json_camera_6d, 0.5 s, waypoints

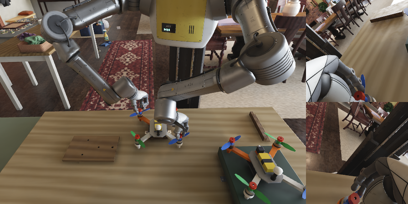R -73 38 1009, 4 81 59, 54 -51 67, 30, tips 15 27 134, 26 74 136, 6 74 135, -11 44 71. L 123 150 848, 2 80 60, -58 50 -65, 14, tips 16 -35 134, 26 -64 135, 6 -66 135, -12 -46 60. Base. Camera 1532, -3 -80 -59
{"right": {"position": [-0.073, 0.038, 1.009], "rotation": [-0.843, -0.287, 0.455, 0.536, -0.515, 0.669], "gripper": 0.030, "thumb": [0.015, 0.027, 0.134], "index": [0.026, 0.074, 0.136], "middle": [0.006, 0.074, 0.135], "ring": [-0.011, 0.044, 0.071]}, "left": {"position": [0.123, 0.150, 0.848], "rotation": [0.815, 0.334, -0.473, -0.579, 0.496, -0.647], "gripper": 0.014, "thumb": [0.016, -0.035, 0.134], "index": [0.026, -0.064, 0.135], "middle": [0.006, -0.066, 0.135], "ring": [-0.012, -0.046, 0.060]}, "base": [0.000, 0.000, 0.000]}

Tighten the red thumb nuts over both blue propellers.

{"right": {"position": [-0.073, 0.039, 1.007], "rotation": [-0.978, -0.101, 0.184, 0.208, -0.587, 0.782], "gripper": 0.030, "thumb": [0.015, 0.027, 0.134], "index": [0.026, 0.074, 0.135], "middle": [0.006, 0.074, 0.135], "ring": [-0.011, 0.044, 0.071]}, "left": {"position": [0.122, 0.150, 0.849], "rotation": [0.548, 0.485, -0.682, -0.836, 0.344, -0.427], "gripper": 0.001, "thumb": [0.016, -0.044, 0.131], "index": [0.025, -0.060, 0.134], "middle": [0.006, -0.062, 0.133], "ring": [-0.012, -0.046, 0.061]}, "base": [0.000, 0.000, 0.000]}
